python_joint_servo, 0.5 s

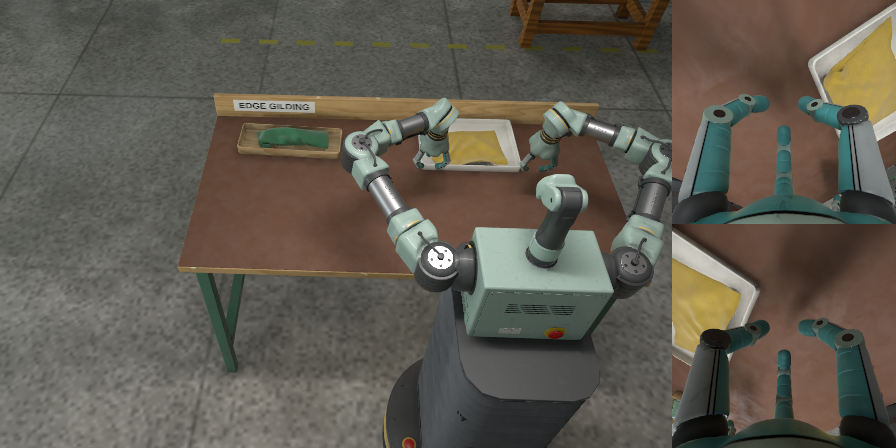R joints 101 33 -94 96 -125 101 32, 576 -154 129, 25 0 -97, -97 0 -25, 39, tips 0 -27 147, 24 14 147, -24 14 146. L joints 103 35 -96 96 -122 99 31, 574 175 130, 24 0 -97, 97 1 24, 39, tips 0 27 147, 24 -14 147, -24 -14 147. Torso joints 267. Base. Camera -730 432 1360, 64 2 -77, 4 -100 1
right.servo_j([1.765, 0.568, -1.647, 1.670, -2.178, 1.766, 0.557])
right.gripper.move(0.039)
right.move_thumb(0.000, -0.027, 0.147)
right.move_index(0.024, 0.014, 0.147)
right.move_middle(-0.024, 0.014, 0.146)
left.servo_j([1.792, 0.615, -1.684, 1.681, -2.138, 1.732, 0.543])
left.gripper.move(0.039)
left.move_thumb(0.000, 0.027, 0.147)
left.move_index(0.024, -0.014, 0.147)
left.move_middle(-0.024, -0.014, 0.147)
torso.move(0.267)
base.move(0.000, 0.000, 0.000)

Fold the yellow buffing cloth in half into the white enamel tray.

finish()
